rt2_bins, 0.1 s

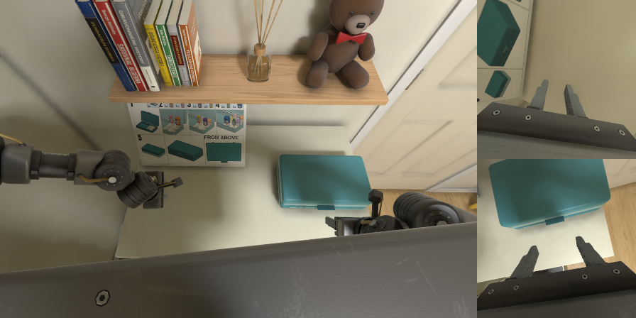R 252 -327 959, 41 -5 -91, -13 -99 0, 74. L 435 221 886, 37 -4 -93, -93 7 -37, 32. Base. Head -6 60. Camera 116 -7 1619, 49 -5 -87, -10 -99 0

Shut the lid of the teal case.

1 128 128 128 128 128 128 84 128 128 128 128 128 128 180 128 128 128 128 128
